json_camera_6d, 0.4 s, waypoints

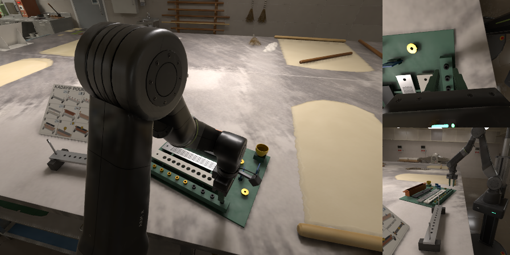R 114 234 663, 0 79 61, -52 52 -68, 32. Base. Camera 677, 0 -79 -61
{"arm": {"position": [0.114, 0.234, 0.663], "rotation": [0.857, 0.311, -0.410, -0.515, 0.524, -0.679], "gripper": 0.032}, "base": [0.000, 0.000, 0.000]}

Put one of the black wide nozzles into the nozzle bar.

{"arm": {"position": [0.114, 0.263, 0.685], "rotation": [0.857, 0.312, -0.410, -0.515, 0.523, -0.679], "gripper": 0.032}, "base": [0.000, 0.000, 0.000]}
